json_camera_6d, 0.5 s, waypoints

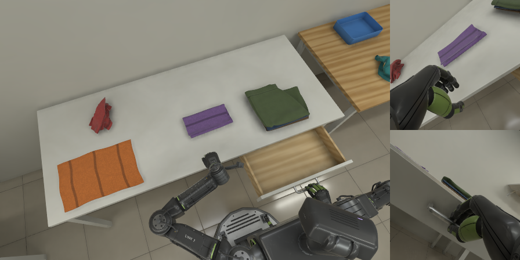R 635 328 1328, -26 -35 90, -27 -87 -41, 1, tips 16 38 124, 23 54 125, 4 54 126, -12 56 122, -27 53 110. L 100 172 1200, 9 40 91, 32 85 -41, 31, tips 15 -24 124, 21 -70 125, 4 -70 125, -13 -70 121, -27 -72 109. Base. Camera 2066, -2 -43 -90
{"right": {"position": [0.635, 0.328, 1.328], "rotation": [-0.927, 0.350, -0.135, -0.268, -0.871, -0.412], "gripper": 0.001, "thumb": [0.016, 0.038, 0.124], "index": [0.023, 0.054, 0.125], "middle": [0.004, 0.054, 0.126], "ring": [-0.012, 0.056, 0.122], "little": [-0.027, 0.053, 0.110]}, "left": {"position": [0.100, 0.172, 1.200], "rotation": [0.944, -0.326, 0.056, 0.320, 0.855, -0.409], "gripper": 0.031, "thumb": [0.015, -0.024, 0.124], "index": [0.021, -0.070, 0.125], "middle": [0.004, -0.070, 0.125], "ring": [-0.013, -0.070, 0.121], "little": [-0.027, -0.072, 0.109]}, "base": [0.000, 0.000, 0.000]}

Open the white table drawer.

{"right": {"position": [0.641, 0.339, 1.319], "rotation": [-0.929, 0.341, -0.140, -0.258, -0.873, -0.414], "gripper": 0.000, "thumb": [0.021, 0.078, 0.101], "index": [0.019, 0.034, 0.115], "middle": [0.005, 0.043, 0.119], "ring": [-0.012, 0.051, 0.120], "little": [-0.027, 0.050, 0.108]}, "left": {"position": [0.100, 0.172, 1.200], "rotation": [0.944, -0.326, 0.055, 0.320, 0.855, -0.408], "gripper": 0.031, "thumb": [0.015, -0.024, 0.124], "index": [0.021, -0.070, 0.125], "middle": [0.004, -0.070, 0.125], "ring": [-0.013, -0.070, 0.121], "little": [-0.027, -0.072, 0.109]}, "base": [0.000, 0.000, 0.000]}
